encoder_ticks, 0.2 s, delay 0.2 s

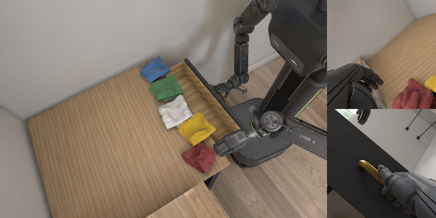R joints -7 34 -70 79 -113 -69 142, 311 -125 682, 81 21 -55, 53 13 84, 0, tips 53 80 67, 20 68 88, 4 71 93, -11 66 89, -27 58 76. L joints 91 67 -106 130 29 -58 85, 504 209 976, 23 -9 -97, -97 2 -24, 68, tips 12 1 105, 18 -79 105, 3 -80 105, -11 -80 102, -23 -80 90. Torso joints 734. Base. Camera 764 418 1802, -11 -48 -87, -92 38 -9
1973,2433,1249,2944,765,1259,3666,0,53,80,67,20,68,88,4,71,93,-11,66,89,-27,58,76,3083,2811,843,3530,2381,1390,3011,68,12,1,105,18,-79,105,3,-80,105,-11,-80,102,-23,-80,90,734,0,0,2048

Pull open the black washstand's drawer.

1918,2421,1282,2936,719,1229,3671,0,54,79,68,19,68,88,4,71,93,-11,66,89,-26,52,74,3084,2813,843,3532,2381,1389,3011,68,12,1,105,17,-79,105,3,-80,105,-11,-80,102,-23,-81,89,734,0,0,2048
